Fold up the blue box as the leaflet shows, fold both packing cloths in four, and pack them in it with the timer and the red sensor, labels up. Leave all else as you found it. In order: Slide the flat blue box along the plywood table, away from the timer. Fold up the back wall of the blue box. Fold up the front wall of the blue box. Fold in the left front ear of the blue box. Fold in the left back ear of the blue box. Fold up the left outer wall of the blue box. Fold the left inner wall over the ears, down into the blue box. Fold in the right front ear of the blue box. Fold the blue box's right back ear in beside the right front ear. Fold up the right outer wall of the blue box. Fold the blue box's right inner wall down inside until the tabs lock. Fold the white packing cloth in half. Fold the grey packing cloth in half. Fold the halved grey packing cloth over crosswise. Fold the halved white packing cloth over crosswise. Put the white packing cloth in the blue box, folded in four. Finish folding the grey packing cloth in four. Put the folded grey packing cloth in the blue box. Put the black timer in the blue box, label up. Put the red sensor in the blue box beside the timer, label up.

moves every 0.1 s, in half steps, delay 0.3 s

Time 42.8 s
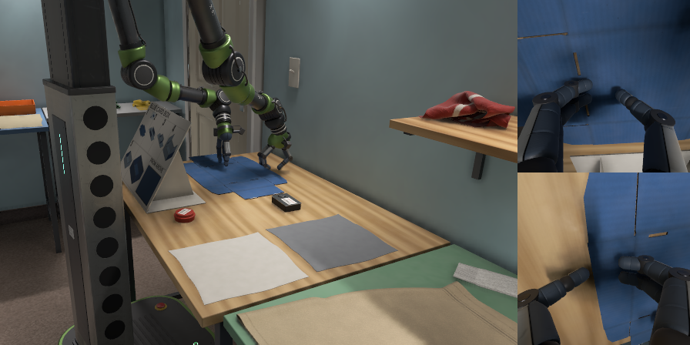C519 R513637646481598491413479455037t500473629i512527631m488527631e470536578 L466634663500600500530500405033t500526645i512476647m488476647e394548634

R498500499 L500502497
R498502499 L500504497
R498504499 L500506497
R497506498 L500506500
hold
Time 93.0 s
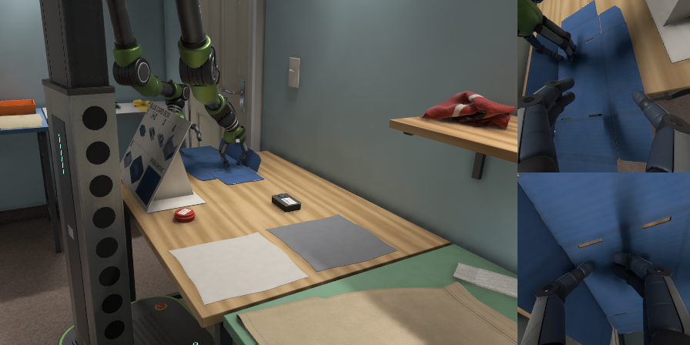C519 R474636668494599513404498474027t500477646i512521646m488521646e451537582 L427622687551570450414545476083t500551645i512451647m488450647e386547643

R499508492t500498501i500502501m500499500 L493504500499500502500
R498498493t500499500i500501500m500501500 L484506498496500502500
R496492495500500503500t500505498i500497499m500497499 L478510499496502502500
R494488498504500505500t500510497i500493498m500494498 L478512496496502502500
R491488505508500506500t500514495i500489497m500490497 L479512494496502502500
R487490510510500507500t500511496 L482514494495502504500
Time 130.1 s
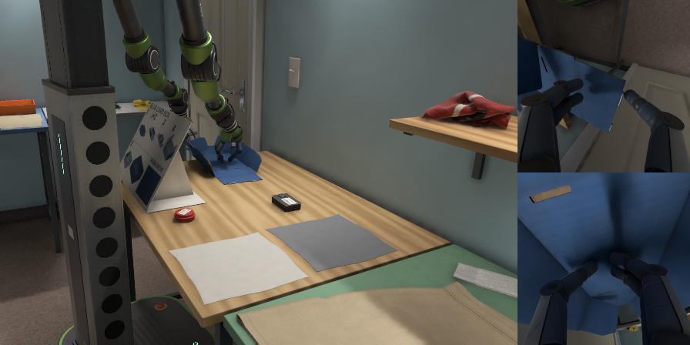C519 R467636680481593531404489473017t500483645i512517647m488517646e452534587 L426639734541586468464547581059t500539646i512463646m488463646e390538666

L509466485506500502500
L506452489
L505446491
L506446489
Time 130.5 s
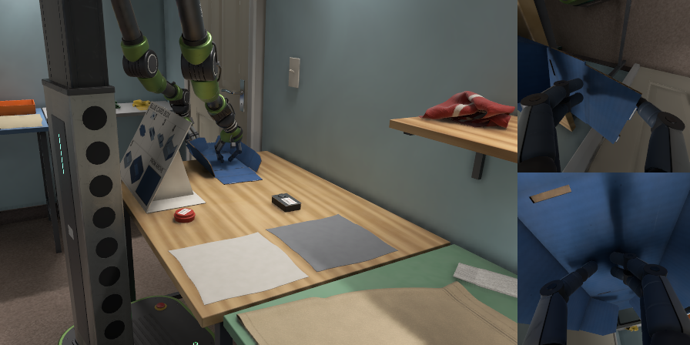C519 R467636680481593531404489473017t500483646i512517647m488517646e452534587 L428637729540586470464545581059t500540646i512463646m488463646e389542657

Ri500499500 L508448486
L509450485499502502500t500499499
Rt500487503 L511452483499502504500
L510452480
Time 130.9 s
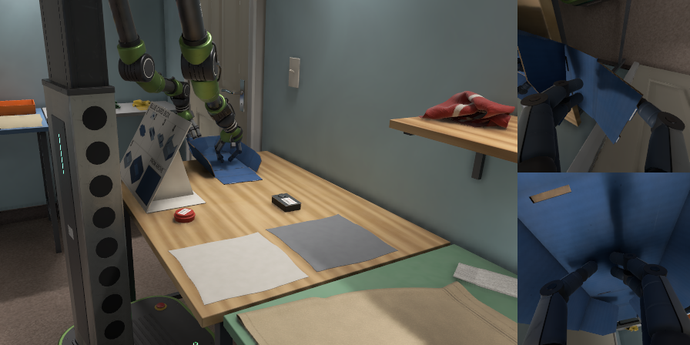C519 R467636680481593531404489473017t500483646i512517647m488517646e452534587 L429628727540587471463544582059t500539646i512463646m488463646e387545650

L513454477499502504500t500499500
Rt500487504i500498501 L515454474496502505500
L516458472496504505500
L517462468495504506500
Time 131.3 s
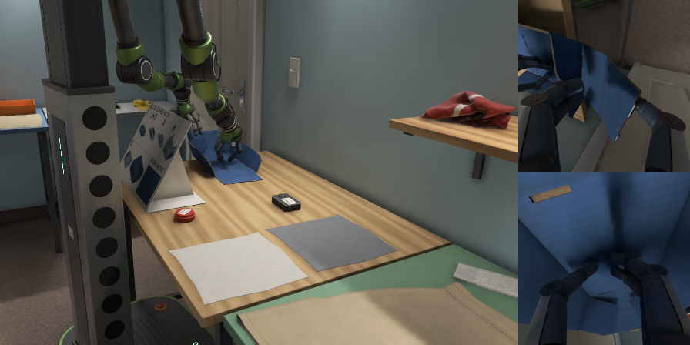C519 R467636680481593531404489473017t500482645i512517646m488517646e452534587 L430620724538588471463543582059t500539645i512463646m488463646e387546646

L518466466497504508500t500498500
L520470465497504508500
L515480474
L508490486
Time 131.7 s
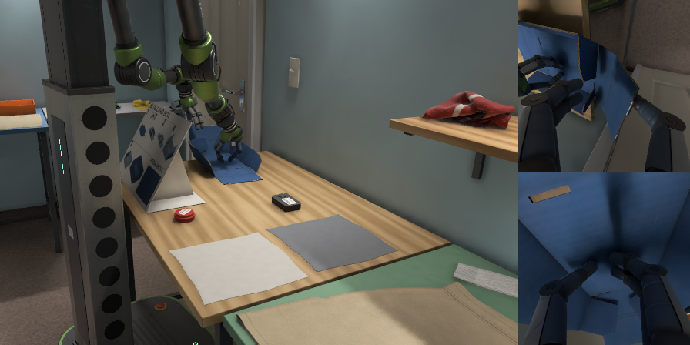C519 R467636680481593531404489473018t500482645i512517647m488517646e452534587 L433612719535588469463543582059t500539645i512463646m488463646e387547643

Ri500499500 Lt500498501
hold
Rt500488504
hold
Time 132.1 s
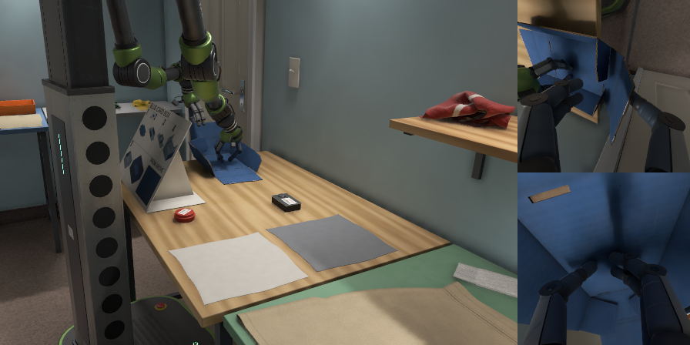C519 R467636680480593531404489473018t500482645i512516647m488517646e452534587 L434609715532589468463543582059t500539645i512463646m488463646e387547641

hold
hold
L504502501t500499499
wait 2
L503500500
hold
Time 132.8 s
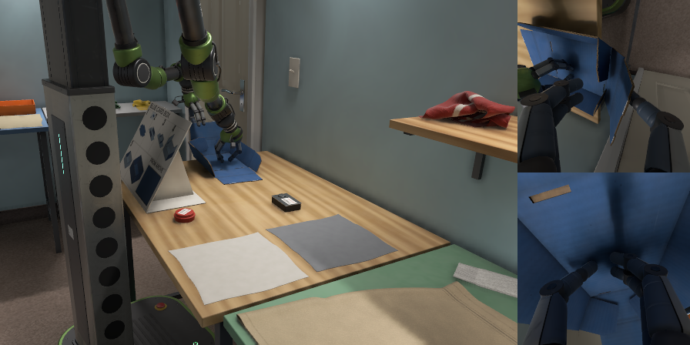C519 R467636680481593531404489473017t500483645i512517647m488517646e452534587 L435609715532589467463543582059t500539646i512463646m488463646e387547641

Rt500487504i500498500
hold
L505496494501498498500
L511490483505496494500
L516484472507494490500
L518482466507494490500
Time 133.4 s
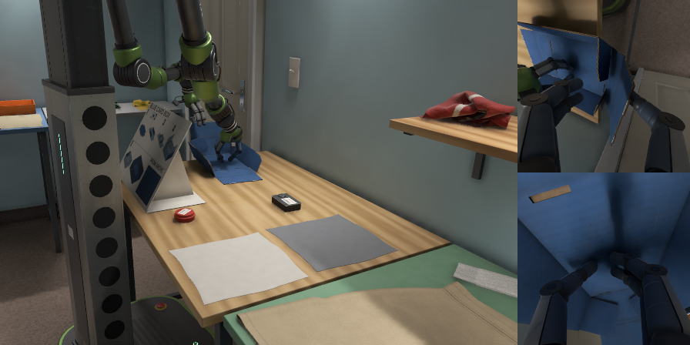C519 R467636680481593531404489473017t500483645i512517647m488517646e452534587 L435609715532589468463543582059t500539645i512463646m488463646e387547641

Ri500497500 L518482463506496492500
L519486462505498496500
L520490460t500497500i500502500m500502500
L522494461504500501500t500494500i500505500m500505500
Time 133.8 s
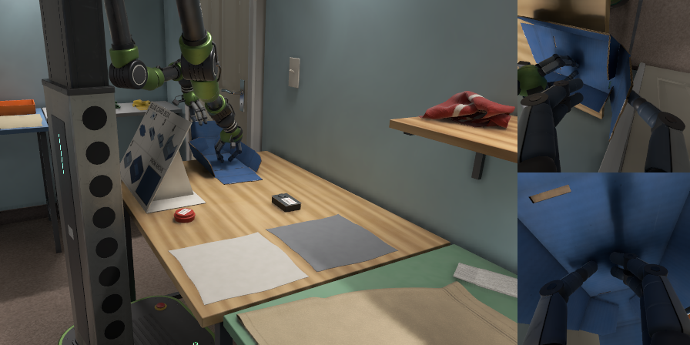C519 R467636680481593532404489473017t500482645i512517647m488517646e452534587 L437606709538589472463542583059t500539645i512463646m488463646e384549634

L522500461504500501500t500488498i500509499m500509499
L522506461506500502500t500483496i500512498m500512498
L518508466t500502500i500498500m500498500
Lt500508502
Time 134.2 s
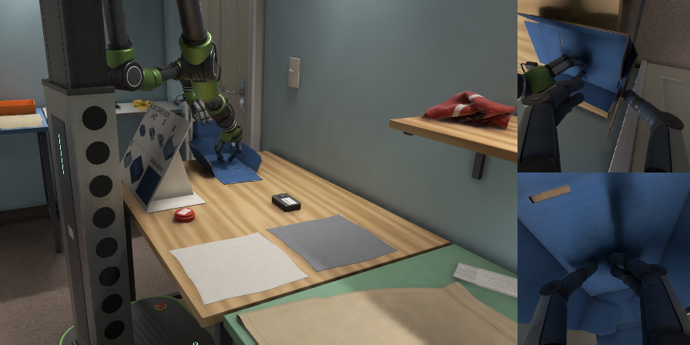C519 R467636680481593531404489473017t500482645i512517647m488517646e452534587 L441605702538589476462539584045t500531645i512469646m488469646e382549629

Rt500487504 L506504492t500511502
Lt500507502
hold
Lt500501500
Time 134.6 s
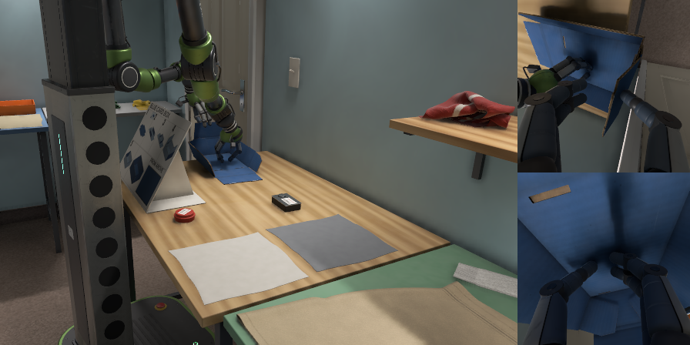C519 R467636680481593532404489473017t500482645i512517647m488517646e452534587 L443605699537590477462537585054t500537645i512466646m488466646e380549626

hold
L502500501t500501499i500502500m500502500
L506490499496500499500t500494499i500504500m500504500
L507480498494500498500
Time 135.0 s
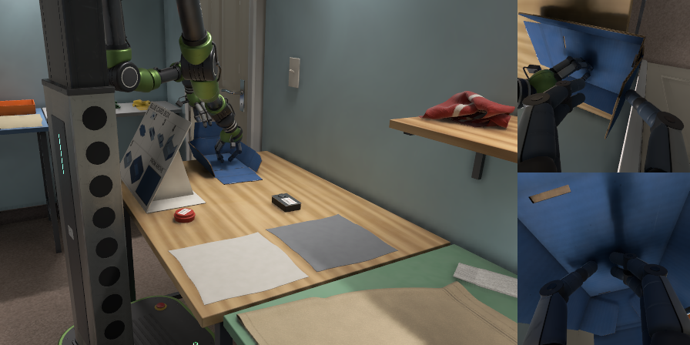C519 R467636680481593532404489473017t500482645i512517647m488517646e452534587 L443605699537590477462537585057t500540646i512466646m488466646e380549626

L511478496491500495500t500493499i500503500m500504500
L512482491489500494500t500494499i500504499m500504499
Ri500497500 L514492485488502496500t500494499i500504499m500504499
L515500481488502496500i500504500m500504500
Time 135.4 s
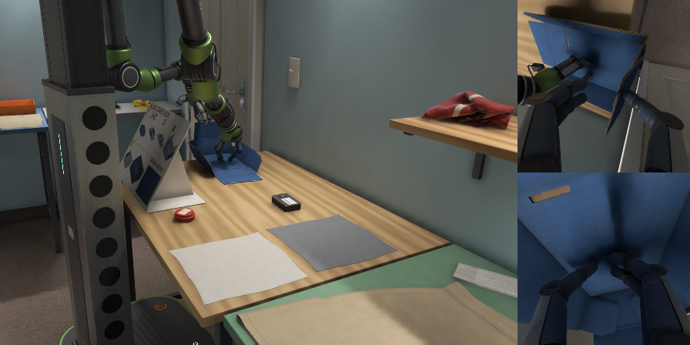C519 R467636680481593532404489473017t500482645i512517647m488517646e452534587 L444603698538589475463540584049t500536645i512469646m488469646e381549627

L515506477488500496500t500496500i500503500m500503500
L517512475486500495500t500496500i500503500m500503500
L517520475488500496500t500495500i500503500m500503500
L515526477491500495500i500503500
